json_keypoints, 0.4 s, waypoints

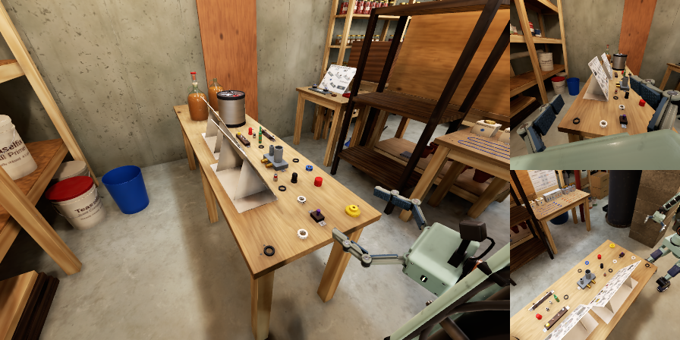R 315 -121 291, 86 50 -7, 50 -81 29, 138. Base. Camera 9 128 616, 83 -7 -56, -8 -100 0
{"arm": {"points": [212.0, -181.2, 299.7, 275.9, -56.5, 268.0, 354.9, -185.2, 314.5]}, "base": [0.0, 0.0, 0.000]}

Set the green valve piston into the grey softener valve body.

{"arm": {"points": [211.9, -181.6, 299.5, 275.8, -56.8, 267.9, 354.8, -185.5, 314.4]}, "base": [-1.5, -34.5, 0.044]}
